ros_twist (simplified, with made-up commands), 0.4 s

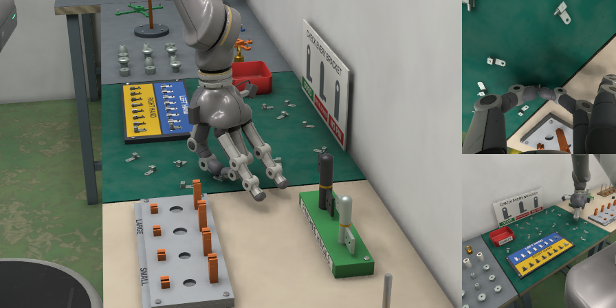R 589 -310 795, 4 -4 -100, 65 -75 6, 1, tips 0 -14 158, 30 120 161, 0 10 160, -30 121 161. Camera 521 -1571 1446, 6 90 -43, 100 -8 -2

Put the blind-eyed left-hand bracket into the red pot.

twist: {linear: {x: 0.025, y: 0.139, z: 0.051}, angular: {x: 0.01, y: 0.01, z: -0.39}}
gripper: {position: 0.000}
thumb: {thumb_x: 0.000, thumb_y: 0.000, thumb_z: 0.000}
index: {index_x: 0.000, index_y: -0.011, index_z: 0.010}
middle: {middle_x: 0.000, middle_y: -0.003, middle_z: 0.003}
ring: {ring_x: 0.000, ring_y: -0.011, ring_z: 0.008}
